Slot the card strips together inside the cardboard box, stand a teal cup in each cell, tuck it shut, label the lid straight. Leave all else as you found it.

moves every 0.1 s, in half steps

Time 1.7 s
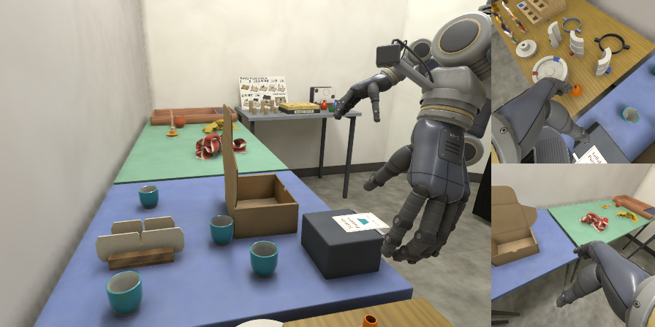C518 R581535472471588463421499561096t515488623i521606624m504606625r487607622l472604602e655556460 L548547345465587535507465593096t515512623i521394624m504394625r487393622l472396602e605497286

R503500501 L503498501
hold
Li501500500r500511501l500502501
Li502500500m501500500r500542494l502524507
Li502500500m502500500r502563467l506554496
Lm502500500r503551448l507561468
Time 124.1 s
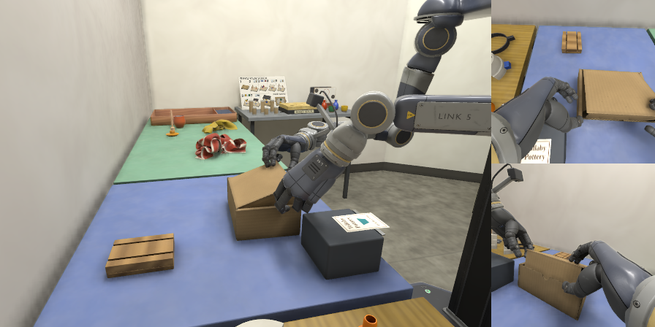C518 R523565441472563427425439477047t515517625i524577625m506581626r490540567l479539560e630554508 L527564397496581559583470547037t515479625i524427626m507426626r490460566l478461559e623518345

R511526503502500487500m500495499 L535468500492500510500e524492477
R508524502504500486500m500494499 L542474501485502514500
R505520501504500486500m499493499 L548478499481502518500
R505518501502500487500 L552482502478502522500
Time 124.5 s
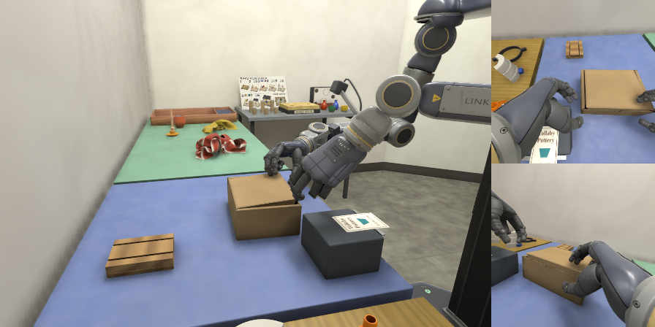C518 R525570442478567429419447475046t515517625i524577625m507579626r490540567l479539560e630554509 L535559396488586550586483549038t515480624i524427626m507426626r490460566l478461559e630517340

R503516501501500490500m499494499 L556486500475502524500e546516484
R503510501501500490500 L557490499473502525500e548518488
R503498501501500490500m500496499 L559494498473502525500e554526494
R503484501503500489500 L558498496473502525500e559530498
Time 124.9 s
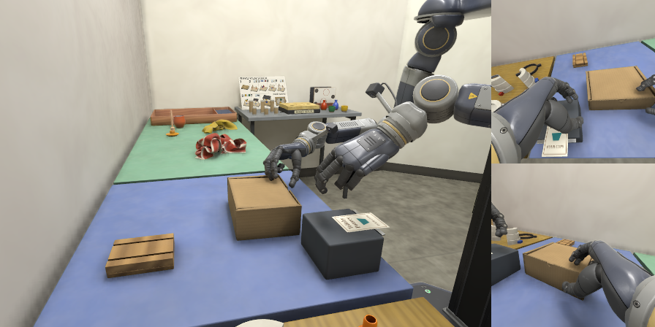C518 R526572442483568429415453475046t515517625i524577625m506577625r490540567l479539560e629554509 L547556395472590533587510549038t515480624i524427626m507426626r490460566l478461559e642522337

R500462500504500486500 L557500494473500525500e561530501
R498446501503500485500m500501500 L555502495475500524500e559526502
R501452502502500487500m500503501 L543502498481502518500
R501468502500500493500 L528502497487502513500
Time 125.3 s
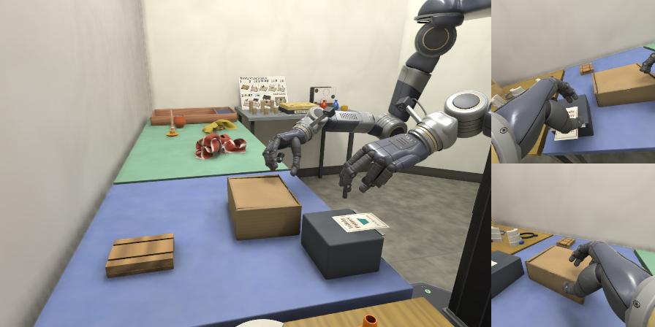C518 R526563442490571431411463474045t515517625i524577625m506575625r490540567l479539560e625553512 L558557394456588517583533544038t515480624i524427626m507426626r490460566l478461559e654528337

R500484500 L513502499
Rm500501500
R502498499500500500500
hold
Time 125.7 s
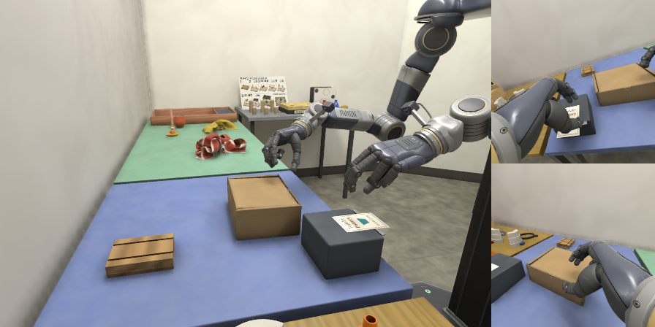C518 R525562442491572431410464474045t515517625i524577625m506577626r490540567l479539560e624552512 L559557394454588515583536543038t515480624i524427626m507426626r490460566l478461559e656528338

R503498501
R499498503 L503498501498500501500
R491496505501498497500 L506502499495500503500
R482494508 L511506498491500505500
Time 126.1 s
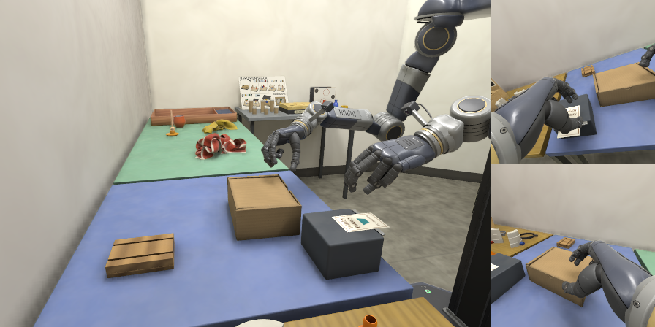C518 R525561442492572431410465474045t515517625i524577625m506577625r490540567l479539560e622552512 L559557393453587513582537542038t515480624i524427626m507426626r490460566l478461559e657529338

R466494513502496496500 L518510499486498508500
R453490518504494495500 L524512497479498512500
R440486524503492494500 L529518494474498515500
R437486523505492492500 L531522493471496517500
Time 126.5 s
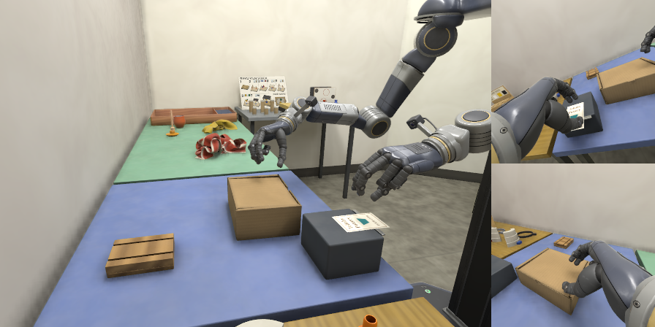C518 R515560445498573432410469469045t515517625i524577625m506577625r490540567l479539560e610546516 L564560392446584500578550537038t515480624i524427626m507426626r490460566l478461559e661531339

R440486521504494495500 L530526492469496518500
R453488518502494496500e442458508 L527526491469498518500
R469490514502496496500 L522530490471498517500
R480494509 L518530492470498515500
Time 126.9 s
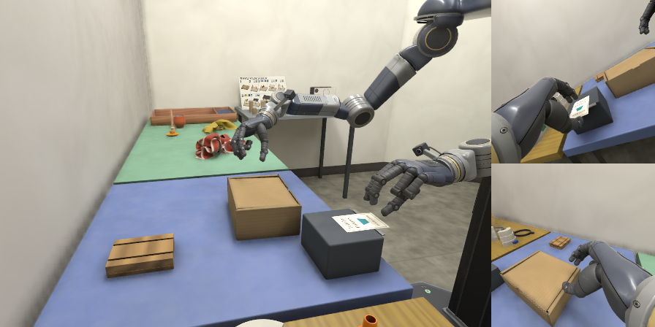C518 R504557449504575434411473464045t515517625i524577625m506577625r490540567l479539560e598537518 L569566389435574481569567525038t515480624i524427626m507426626r490460566l478461559e663532340

L514528492473498513500
R500498500500500500500 L509522492479498512500
L506516494486500508500
L505510497491500505500
